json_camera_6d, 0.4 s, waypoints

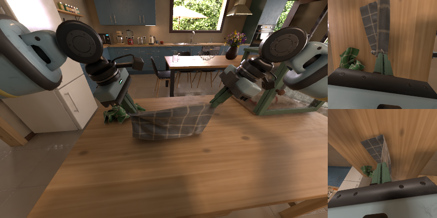R 184 -22 396, -43 62 66, 13 76 -63, 2. L -105 -1 367, 28 64 71, -9 76 -65, 2. Base. Head -8 35. Camera 1214, 0 -82 -57
{"right": {"position": [0.184, -0.022, 0.396], "rotation": [0.895, 0.187, 0.405, 0.127, 0.763, -0.633], "gripper": 0.002}, "left": {"position": [-0.105, -0.001, 0.367], "rotation": [0.956, -0.118, -0.270, -0.089, 0.758, -0.646], "gripper": 0.002}, "base": [0.000, 0.000, 0.000], "head": [-0.141, 0.610]}

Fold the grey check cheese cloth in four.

{"right": {"position": [0.190, 0.044, 0.385], "rotation": [0.895, 0.189, 0.404, 0.130, 0.757, -0.640], "gripper": 0.006}, "left": {"position": [-0.099, 0.065, 0.356], "rotation": [0.956, -0.113, -0.271, -0.095, 0.755, -0.649], "gripper": 0.000}, "base": [0.000, 0.000, 0.000], "head": [-0.140, 0.612]}
